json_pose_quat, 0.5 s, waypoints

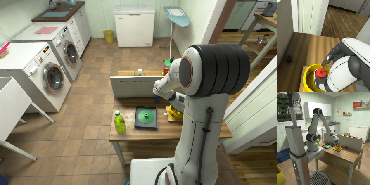R 526 -151 116, 32 -12 -94, -36 -93 0, 24, tips 22 35 177, 22 98 178, 9 62 100, -14 57 91, -30 56 82. Base. Camera 20 153 827, 67 -3 -74, -4 -100 0
{"arm": {"position": [0.526, -0.151, 0.116], "rotation": [0.032, 0.968, -0.180, 0.171], "gripper": 0.024, "thumb": [0.022, 0.035, 0.177], "index": [0.022, 0.098, 0.178], "middle": [0.009, 0.062, 0.100], "ring": [-0.014, 0.057, 0.091], "little": [-0.030, 0.056, 0.082]}, "base": [0.000, 0.000, 0.000]}

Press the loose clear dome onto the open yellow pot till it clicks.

{"arm": {"position": [0.526, -0.150, 0.142], "gripper": 0.022, "thumb": [0.022, 0.036, 0.177], "index": [0.022, 0.097, 0.179], "middle": [0.009, 0.062, 0.105], "ring": [-0.014, 0.057, 0.094], "little": [-0.029, 0.056, 0.084]}}
